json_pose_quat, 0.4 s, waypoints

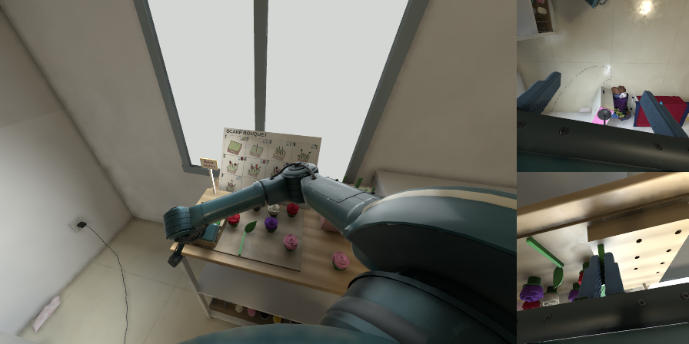R 482 -128 72, 33 -35 -88, 75 66 2, 7. L 268 337 359, 0 -1 -100, -48 88 -1, 110. Base. Head -36 37. Camera 100 -50 595, 65 -46 -60, -58 -81 0
{"right": {"position": [0.482, -0.128, 0.072], "rotation": [0.232, 0.402, 0.881, -0.093], "gripper": 0.007}, "left": {"position": [0.268, 0.337, 0.359], "rotation": [0.002, 0.245, -0.970, 0.003], "gripper": 0.110}, "base": [0.000, 0.000, 0.000], "head": [-0.621, 0.647]}

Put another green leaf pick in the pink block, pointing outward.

{"right": {"position": [0.476, -0.148, 0.141], "rotation": [0.231, 0.402, 0.881, -0.094], "gripper": 0.000}}
